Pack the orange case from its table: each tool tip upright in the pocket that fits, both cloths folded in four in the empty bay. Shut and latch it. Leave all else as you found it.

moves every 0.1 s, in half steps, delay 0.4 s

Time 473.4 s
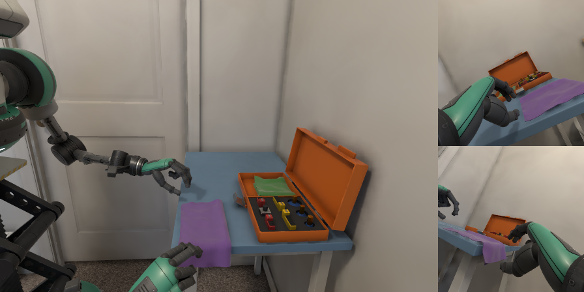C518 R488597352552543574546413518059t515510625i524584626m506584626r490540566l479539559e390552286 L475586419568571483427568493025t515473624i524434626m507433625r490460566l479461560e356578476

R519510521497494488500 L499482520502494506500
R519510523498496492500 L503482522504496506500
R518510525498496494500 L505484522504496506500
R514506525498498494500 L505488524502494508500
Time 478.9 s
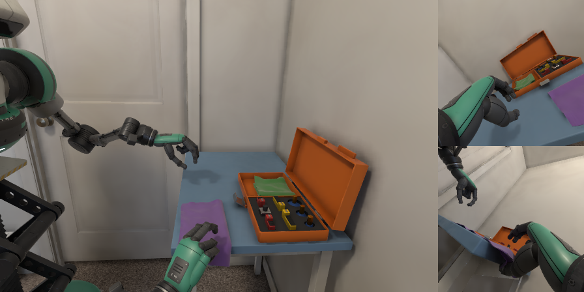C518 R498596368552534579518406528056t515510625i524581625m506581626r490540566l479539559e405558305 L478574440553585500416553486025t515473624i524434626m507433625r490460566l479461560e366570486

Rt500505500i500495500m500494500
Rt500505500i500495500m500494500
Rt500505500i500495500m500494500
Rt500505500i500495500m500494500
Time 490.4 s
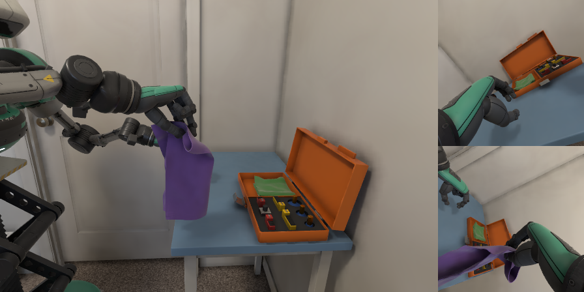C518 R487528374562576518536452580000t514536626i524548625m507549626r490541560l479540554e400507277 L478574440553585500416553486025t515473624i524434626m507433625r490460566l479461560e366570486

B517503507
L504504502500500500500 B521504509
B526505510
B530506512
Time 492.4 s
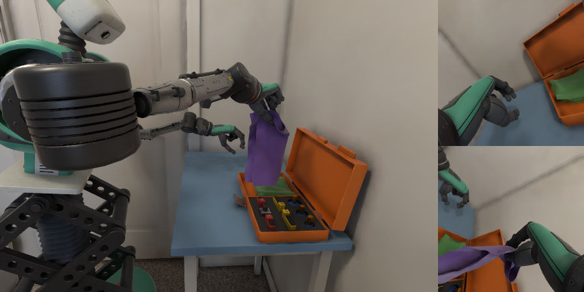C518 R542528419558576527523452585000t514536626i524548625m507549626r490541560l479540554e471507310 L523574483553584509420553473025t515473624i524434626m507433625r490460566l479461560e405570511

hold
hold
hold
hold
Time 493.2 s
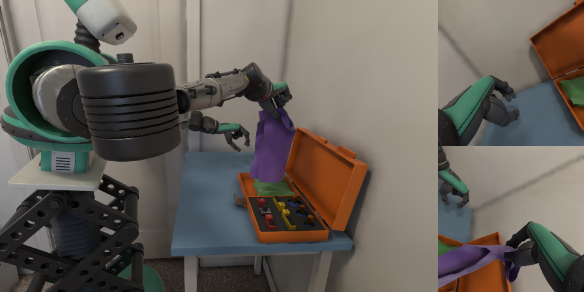C518 R548528426558576529521452585000t514536626i524548625m507549626r490541560l479540554e480507315 L528574489553584510420553471025t515473624i524434626m507433625r490460566l479461560e409570515

hold
hold
hold
hold
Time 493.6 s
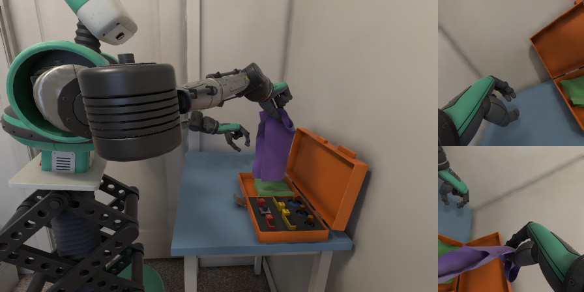C518 R548528426558576528521452585000t514536626i524548625m507549626r490541560l479540554e480507315 L528574489553584510420553471025t515473624i524434626m507433625r490460566l479461560e409570515

hold
hold
hold
hold
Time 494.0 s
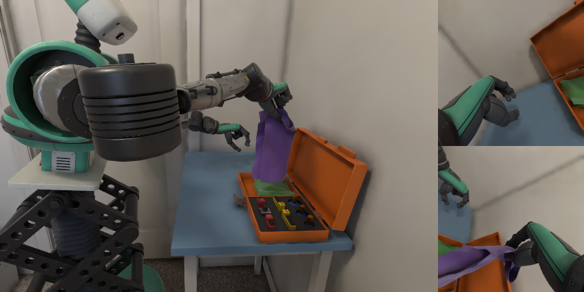C518 R548528426558576528521452585000t514536626i524548625m507549626r490541560l479540554e480507315 L528574489553584510420553471025t515473624i524434626m507433625r490460566l479461560e409570515

hold
hold
hold
hold
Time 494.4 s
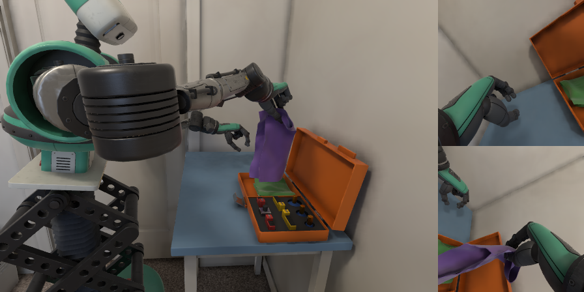C518 R548528426558576528521452585000t514536626i524548625m507549626r490541560l479540554e480507315 L528574489553584510420553471025t515473624i524434626m507433625r490460566l479461560e409570515

hold
hold
hold
hold
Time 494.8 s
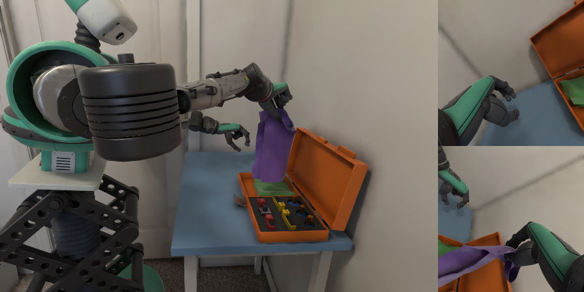C518 R548528426558576528521452585000t514536626i524548625m507549626r490541560l479540554e480507315 L528574489553584510420553471025t515473624i524434626m507433625r490460566l479461560e409570515

hold
hold
hold
hold
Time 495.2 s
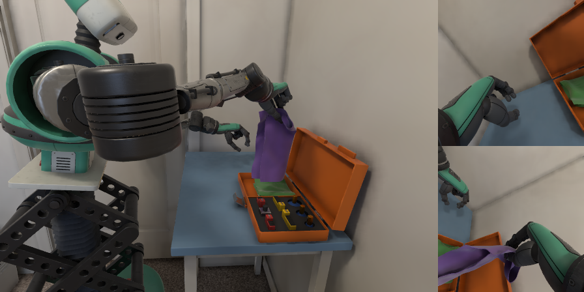C518 R548528426558576528521452585000t514536626i524548625m507549626r490541560l479540554e480507315 L528574489553584510420553471025t515473624i524434626m507433625r490460566l479461560e409570515

hold
hold
hold
hold
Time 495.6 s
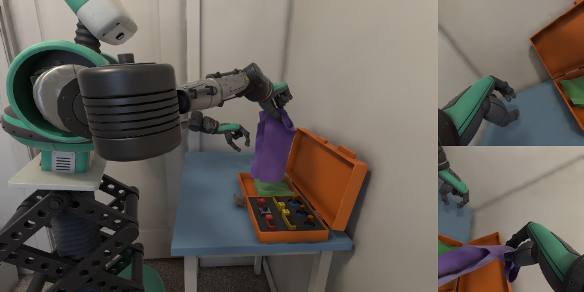C518 R548528426558576528521452585000t514536626i524548625m507549626r490541560l479540554e480507315 L528574489553584510420553471025t515473624i524434626m507433625r490460566l479461560e409570515

R500502498
R502508498500502500500
R504516497498504500500
R504522497496506500500
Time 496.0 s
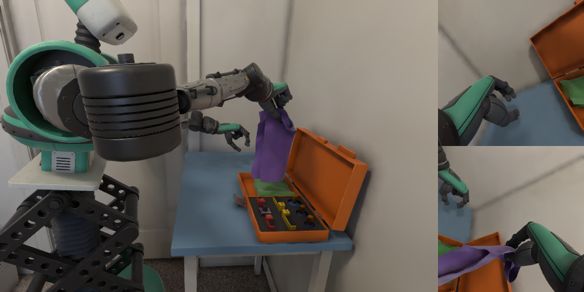C518 R548528426558576528521452585000t514536626i524548625m507549626r490541560l479540554e480507315 L528574489553584510420553471025t515473624i524434626m507433625r490460566l479461560e409570515

R507526495496508500500
R507528493498508500500
R507526495498508500500
R504526498496506502500
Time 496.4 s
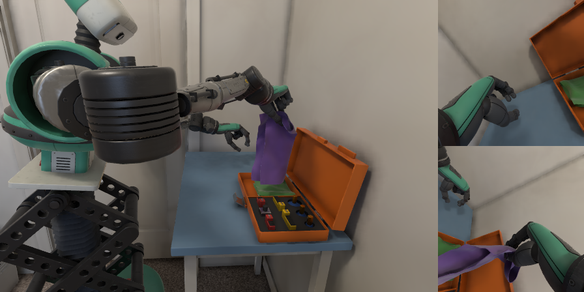C518 R549531425558577527522453585000t514536626i524548625m507549626r490541560l479540554e480508315 L528574489553584510420553471025t515473624i524434626m507433625r490460566l479461560e409570515

R503524504
R501524510496502500500
R498522514496500500500
R498520518496498500500
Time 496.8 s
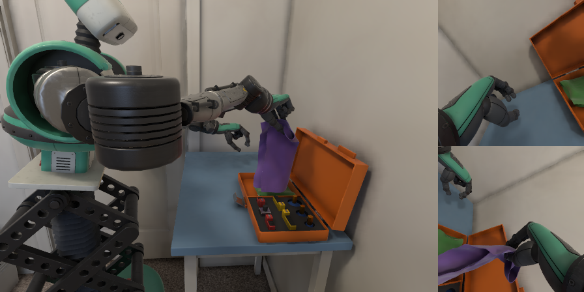C518 R550537424560577522527455585000t514536626i524548625m507549626r490541560l479540554e480510315 L528574489553584510420553471025t515473624i524434626m507433625r490460566l479461560e409570515

R500518518496498500500
R498518518494500499500
R498518520494500501500
R497518524496498502500
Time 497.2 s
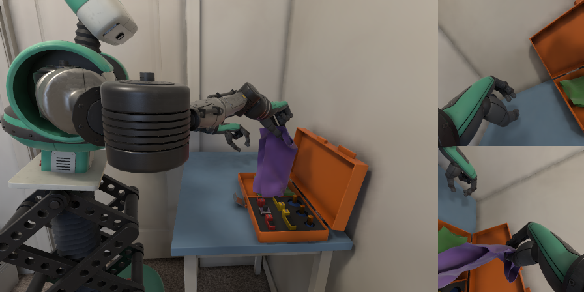C518 R550542426560578519528458586000t514536626i524548625m507549626r490541560l479540554e482511317 L528574489553584510420553471025t515473624i524434626m507433625r490460566l479461560e409570515

R497516524496498500500
R497514526496498500500
R497514528496496500500
R497516528496496500500e517496524
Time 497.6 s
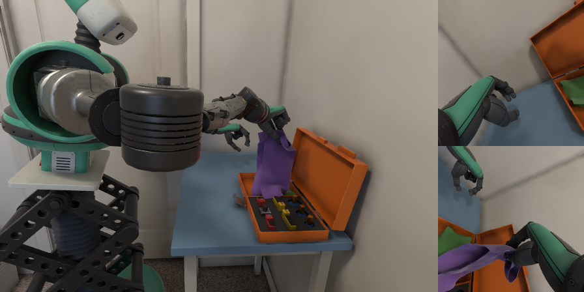C518 R550546430559579516528461588000t514536626i524548625m507549626r490541560l479540554e485513321 L528574489553584510420553471025t515473624i524434626m507433625r490460566l479461560e409570515

R497514526496498502500e517498526
R497510524496498502500e514500522
R498510518496498500500
R499506510
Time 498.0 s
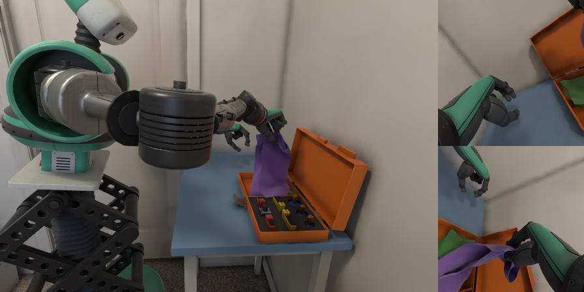C518 R550550436559579515525464590000t514536626i524548625m507549626r490541560l479540554e489514325 L528574489553584510420553471025t515473624i524434626m507433625r490460566l479461560e409570515

R500502504
hold
hold
hold
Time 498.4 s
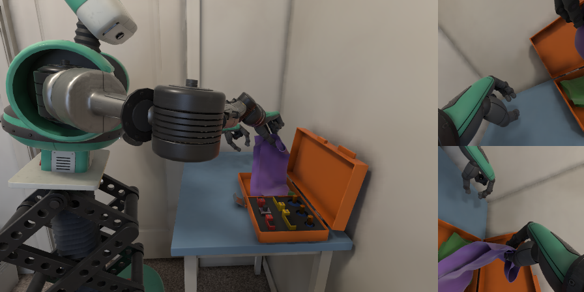C518 R549552440558580514524467591000t514536626i524548625m507549626r490541560l479540554e492514330 L528574489553584510420553471025t515473624i524434626m507433625r490460566l479461560e409569515

hold
hold
hold
hold
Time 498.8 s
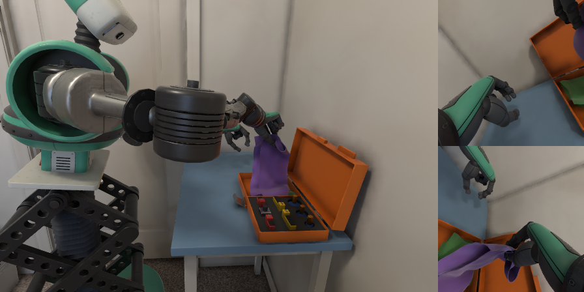C518 R549552441559580514524466591000t514536626i524548625m507549626r490541560l479540554e492514331 L528574489553584510420553471025t515473624i524434626m507433625r490460566l479461560e409569515

R500500504
R499502508502498500500
R498504516502496500500
R498506520504494500500
R497506522504494500500
R497506524504494500500
R497506526504494498500
R497508524504494498500
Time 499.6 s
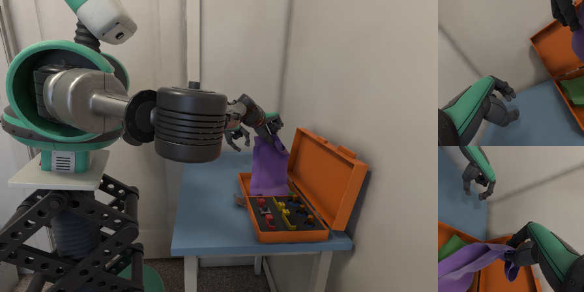C518 R549553443558580515523466591000t514536626i524548625m507549626r490541560l479540554e493514332 L528574489553584510420553471025t515473624i524434626m507433625r490460566l479461560e409569515

R497508524504492500500
R499508522504494500500
R500512520504494500500
R498516520504494500500
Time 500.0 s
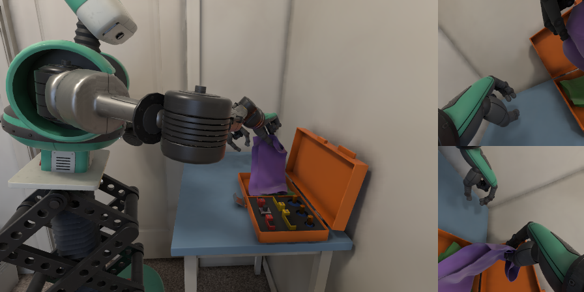C518 R549554448557579520519463591000t514536626i524548625m507549626r490541560l479540554e494516335 L528574489553584510420553471025t515473624i524434626m507433625r490460566l479461560e409569515

R498520518504496500500
R496520518502496500500
R498520516502496498500
R498520516502496498500
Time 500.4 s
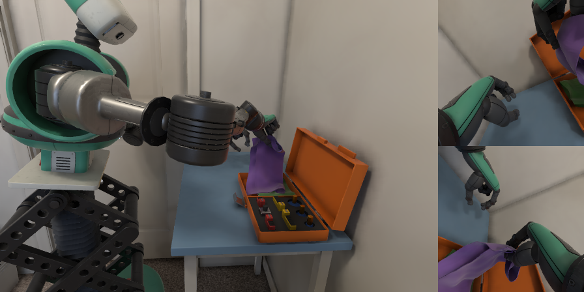C518 R548557453556579525515460591000t514536626i524548625m507549626r490541560l479540554e496518338 L528574489553584510420553471025t515473624i524434626m507433625r490460566l479461560e409569515

R498518516502496500500
R498518516502496500500
R499520512502496500500
R499522508
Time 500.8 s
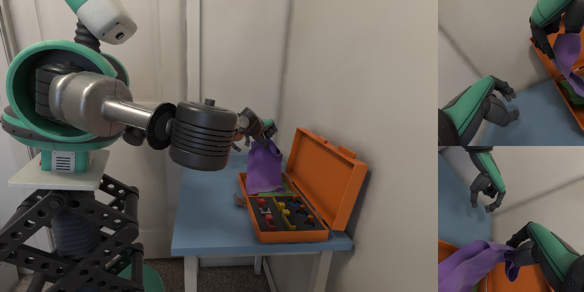C518 R548561457555578528512459590000t514536626i524548625m507549626r490541560l479540554e496521340 L528574489553584510420553471025t515473624i524434626m507433625r490460566l479461560e409569515

R500522504
R498522500
R500522498
R500520498
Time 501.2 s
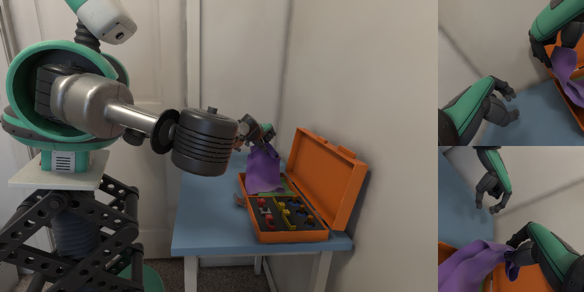C518 R548565460554578531509458590000t514536626i524548625m507549626r490541560l479540554e497524343 L528574489553584510420553471025t515473624i524434626m507433625r490460566l479461560e409569515

R500520500
R500518500
R498514500
R498508500
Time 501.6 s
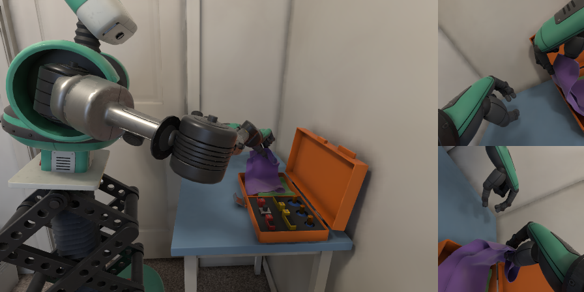C518 R548570461554578531509457590000t514536626i524548625m507549626r490541560l479540554e496528344 L528574489553584510420553471025t515473624i524434626m507433625r490460566l479461560e409569515

hold
R500502500
hold
hold
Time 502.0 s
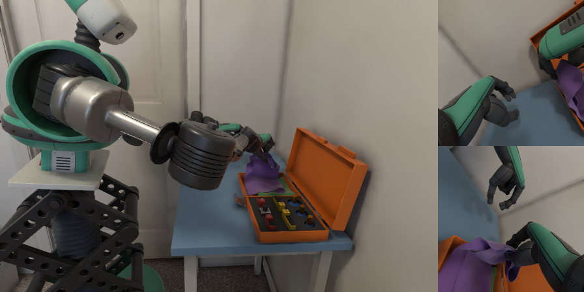C518 R548574461554578532509457590000t514536626i524548625m507549626r490541560l479540554e495531344 L528574489553584510420553471025t515473624i524434626m507433625r490460566l479461560e409569515

hold
hold
R501500494
R501500490502500500500
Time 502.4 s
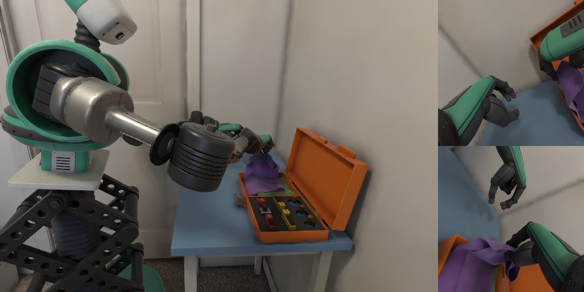C518 R548575461554578532509457590000t514536626i524548625m507549626r490541560l479540554e495531344 L528574489553584510420553471025t515473624i524434626m507433625r490460566l479461560e409569515

R500502484504500500500
R501504478504502500500
R501504474504502500500
R501506474504502500500
R503506472504502500500
R501506474504500500500
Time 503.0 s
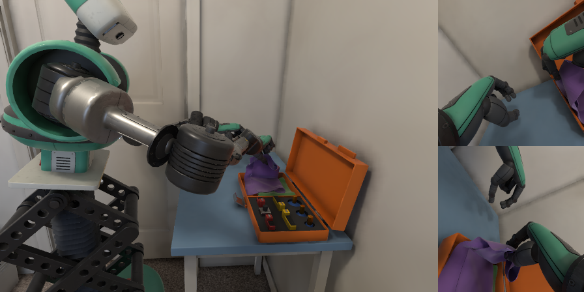C518 R548575459554578533509456589000t514536626i524548625m507549626r490541560l479540554e494532342 L528574489553584510420553471025t515473624i524434626m507433625r490460566l479461560e409569515

R501508474506500501500
R501510476508502501500
R501512474506502501500
R501512476506502501500
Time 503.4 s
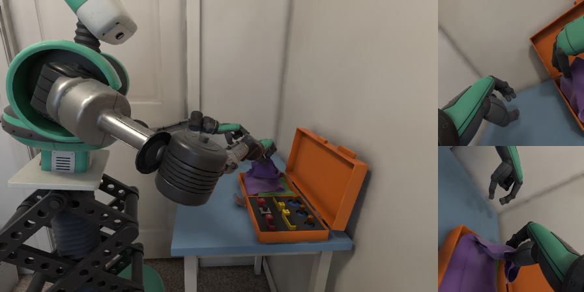C518 R548577453554577534511454588000t514536625i524548625m507549626r490541560l479540554e492534337 L528574489553584510420553471025t515473624i524434626m507433625r490460566l479461560e409569515

R501512476508502501500
R499514478508500501500
R501512478506502501500
R500512480506502501500
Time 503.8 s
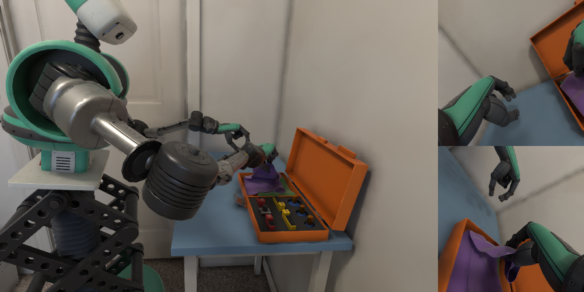C518 R548579448554576537511450586000t514536625i524548625m507549626r490541560l479540554e488537333 L528574489553584510420553471025t515473624i524434626m507433625r490460566l479461560e409569515

R498514486508502501500
R499514488506502499500
R499512488506502501500
R499510488506500501500
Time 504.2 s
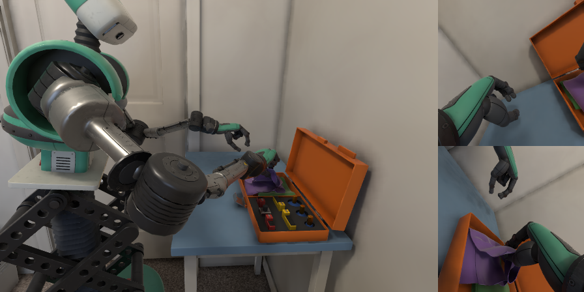C518 R549582443554574540513446583000t514536625i524548625m507549626r490541560l479540554e483541329 L528574489553584510420553471025t515473624i524434626m507433625r490460566l479461560e409569515

R499508492504500500500
R499506494
hold
hold
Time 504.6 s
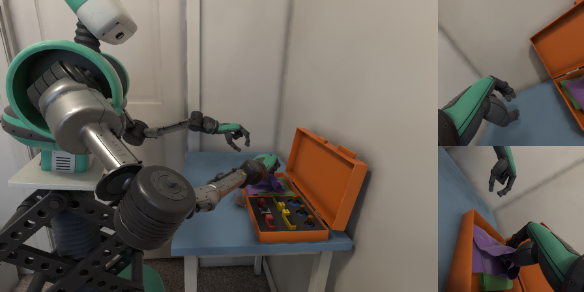C518 R549584440554572543514442580000t514536625i524548625m507549626r490541560l479540554e479546328 L528574489553584510420553471025t515473624i524434626m507433625r490460566l479461560e409569515

hold
hold
hold
Rt501504498i500502500m499502499r500500501l500500501
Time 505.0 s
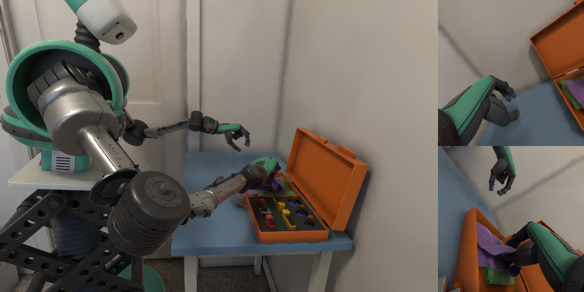C518 R548586438554572544514440579000t514536625i524548625m507549626r490541560l479540554e477547327 L528574489553584510420553471025t515473624i524434626m507433625r490460566l479461560e409569515

Rt501494499i501513502m500513500r500499503l501499502
Rt501487499i501520501m499522500r500499505l501498503
Rt500485500i500518501m500519500r500499505l500498503
Rt500491500i499512499r500500502l500500502
Rm500503499r500500501l500500501
Rt500499500l500501501
hold
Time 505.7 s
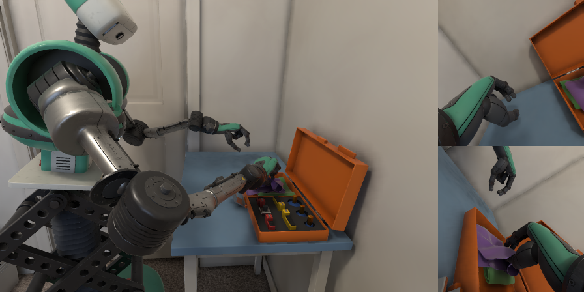C518 R548586438554572544514440579013t515532624i525559626m507561626r490540563l479539556e477547327 L528574489553584510420553471025t515473624i524434626m507433625r490460566l479461560e409569515

hold
Rl500500501
hold
R498498502
hold
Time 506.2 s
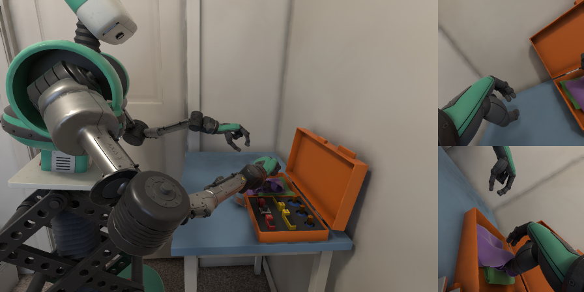C518 R548586438554572544514440579034t515522624i524571626m506571625r490540566l479539559e477547327 L528574489553584510420553471025t515473624i524434626m507433625r490460566l479461560e409569515

R498496500
hold
R500496500
hold
R498498500
R497498496
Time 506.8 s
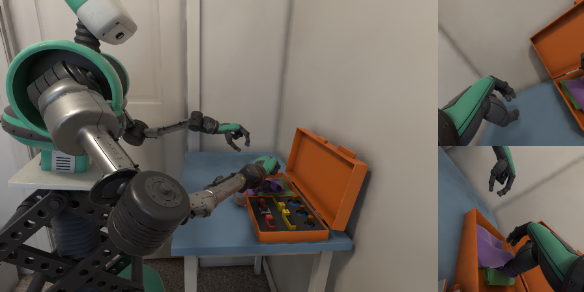C518 R548585438554572544514440579034t515522624i524571626m506571625r490540566l479539560e477547327 L528574489553584510420553471025t515473624i524434626m507433625r490460566l479461560e409569515

R497496492
R497496488
R496498483498500500500
R496498481
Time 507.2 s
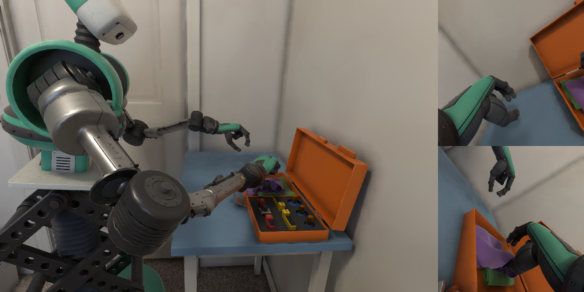C518 R548585438554572544514440579034t515522624i524571626m506571625r490540566l479539560e478547327 L528574489553584510420553471025t515473624i524434626m507433625r490460566l479461560e409569515

R496496483498500500500
R496496483
R496496483498500500500
R496496481496500500500
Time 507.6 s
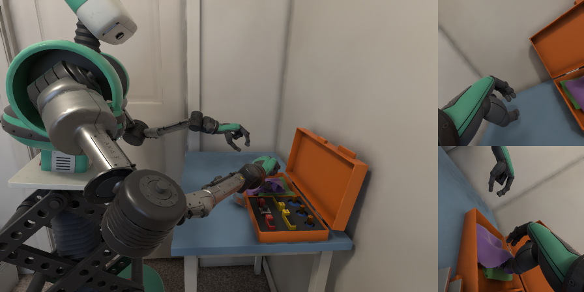C518 R547585435554572544514441579034t515522624i524571626m506571625r490540566l479539560e477546325 L528574489553584510420553471025t515473624i524434626m507433625r490460566l479461560e409569515

R494492479
R493490477498500500500
R493490477498500500500
R493488477496500500500
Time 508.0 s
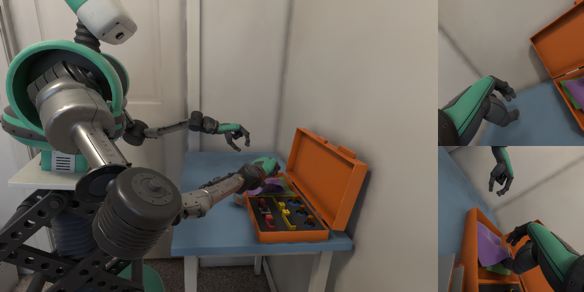C518 R546584432554572543514442580034t515522624i524571626m506571625r490540566l479539560e475544322 L528574489553584510420553471025t515473624i524434626m507433625r490460566l479461560e409569515

R490486479496500500500
R491484477496502500500
R489480476496504500500
R484474478496506500500
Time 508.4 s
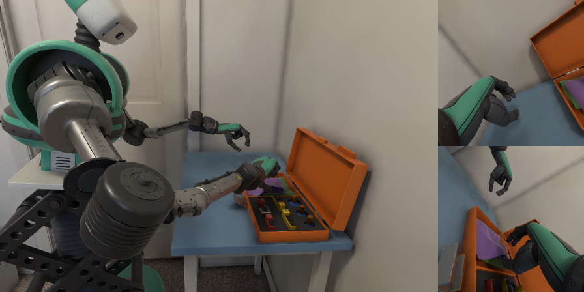C518 R545582427555573541514444581034t515522624i524571626m506571625r490540566l479539560e474540318 L528574489553584510420553471025t515473624i524434626m507433625r490460566l479461560e409569515

R483470478498508502500
R482468480498508500500
R482470480496508500500e488470480
R488476484
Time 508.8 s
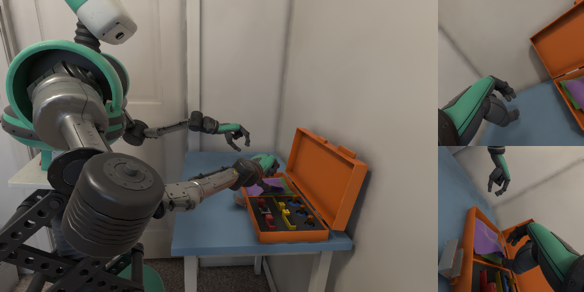C518 R543578422556574538516446583034t515522624i524571626m506571625r490540566l479539560e472535314 L528574489553584510420553471025t515473624i524434626m507433625r490460566l479461560e409569515

R493484491498504500500
R496492498
R498498498
hold
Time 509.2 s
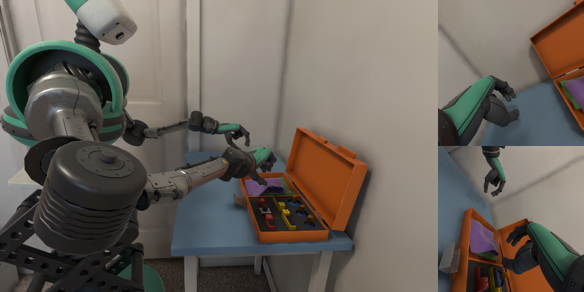C518 R539572417558575533520448583034t515522624i524571626m506571625r490540566l479539560e468530309 L528574489553584510420553471025t515473624i524434626m507433625r490460566l479461560e409570515

hold
R502494498502502502500t500498500i500503500m500503500
R505486495503508504500t500496500i500504500m500504500
R508476487503514506500i500504500
R510470483505520509500
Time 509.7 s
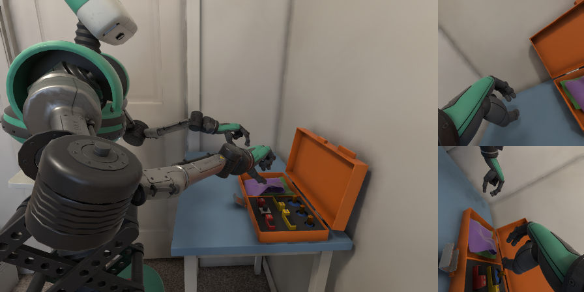C518 R538570416558575531521448583034t515522624i524571626m506571625r490540566l479539560e467528308 L528574489553584510420553471025t515473624i524434626m507433625r490460566l479461560e409570515

R513466479507524511500
R515464478507526513500
R517462478505526513500
R515460478505526513500
